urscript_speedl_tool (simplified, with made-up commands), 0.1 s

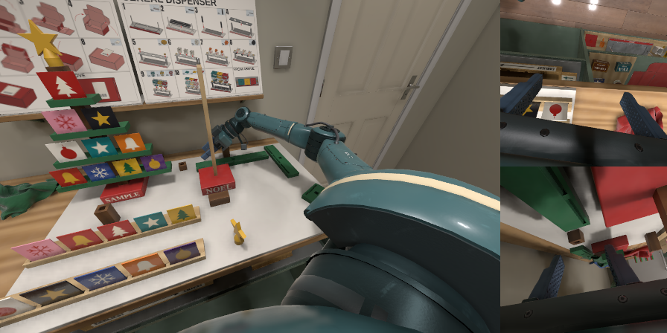R -179 345 571, -77 62 -15, 18 -1 -98, 58. L -443 295 -79, -17 97 19, -96 -12 -25, 110. Base. Head -44 36. Camera 440, 0 59 81, 100 0 0

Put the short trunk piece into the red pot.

right: speedl(in_tool([-0.055, -0.037, 0.181, 0.11, 0.42, 0.12]), a=5)
right: rq_move(121)
left: speedl(in_tool([0.000, 0.000, 0.000, 0.00, 0.00, 0.00]), a=5)
left: rq_move(0)
set_base([0.000, 0.000, 0.00])
set_head([0.00, 0.00])
